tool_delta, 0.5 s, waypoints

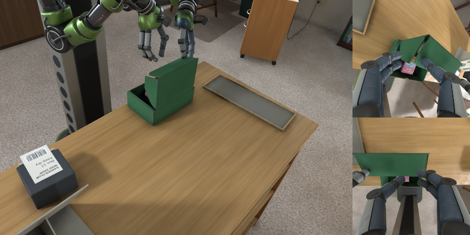R -20 490 814, 20 96 -18, -63 -1 -78, 24, tips 0 -22 146, 12 19 146, -12 20 146. L 85 546 926, 10 84 -53, -36 -47 -81, 40, tips 0 29 145, 12 -28 147, -12 -27 146. Base. Camera 746, 6 68 73, 100 -9 0

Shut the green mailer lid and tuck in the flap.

R582473544567484493500t500500500i500500500m500500500 L499499503499498500499t500500500i500500500m500500500 B500500500
